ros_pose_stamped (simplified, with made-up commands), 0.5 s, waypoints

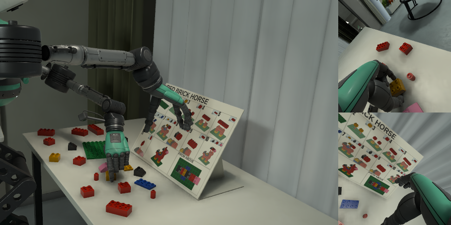R 474 -365 219, 0 0 -100, 100 0 0, 96, tips 15 -12 123, 21 106 124, 4 106 125, -13 107 122, -28 104 102. L 374 -204 16, 0 0 -100, 26 97 0, 26, tips 15 -19 124, 15 -75 125, 6 -44 74, -10 -40 66, -21 -39 60. Camera -11 -1219 537, 48 83 -27, 87 -49 6
right_pose: {position: {x: 0.4742, y: -0.3648, z: 0.2192}, orientation: {x: -0.707, y: -0.707, z: 0.000, w: 0.000}}
right_gripper: {position: 0.0960}
right_thumb: {thumb_x: 0.0149, thumb_y: -0.0120, thumb_z: 0.1231}
right_index: {index_x: 0.0211, index_y: 0.1056, index_z: 0.1242}
right_middle: {middle_x: 0.0039, middle_y: 0.1063, middle_z: 0.1253}
right_ring: {ring_x: -0.0126, ring_y: 0.1067, ring_z: 0.1216}
right_little: {little_x: -0.0282, little_y: 0.1043, little_z: 0.1022}
left_pose: {position: {x: 0.3743, y: -0.2036, z: 0.0163}, orientation: {x: -0.129, y: -0.992, z: -0.001, w: 0.002}}
left_gripper: {position: 0.0259}
left_thumb: {thumb_x: 0.0148, thumb_y: -0.0185, thumb_z: 0.1242}
left_index: {index_x: 0.0150, index_y: -0.0752, index_z: 0.1252}
left_middle: {middle_x: 0.0063, middle_y: -0.0437, middle_z: 0.0742}
left_ring: {ring_x: -0.0100, ring_y: -0.0404, ring_z: 0.0661}
left_little: {little_x: -0.0214, little_y: -0.0390, little_z: 0.0598}

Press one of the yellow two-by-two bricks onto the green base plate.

right_pose: {position: {x: 0.4742, y: -0.3647, z: 0.2193}, orientation: {x: -0.707, y: -0.707, z: 0.000, w: 0.000}}
left_pose: {position: {x: 0.3746, y: -0.2032, z: 0.0212}, orientation: {x: -0.129, y: -0.992, z: -0.001, w: 0.002}}
left_gripper: {position: 0.0123}
left_thumb: {thumb_x: 0.0150, thumb_y: -0.0274, thumb_z: 0.1238}
left_index: {index_x: 0.0152, index_y: -0.0663, index_z: 0.1248}
left_middle: {middle_x: 0.0063, middle_y: -0.0437, middle_z: 0.0736}
left_ring: {ring_x: -0.0100, ring_y: -0.0405, ring_z: 0.0661}
left_little: {little_x: -0.0211, little_y: -0.0390, little_z: 0.0598}
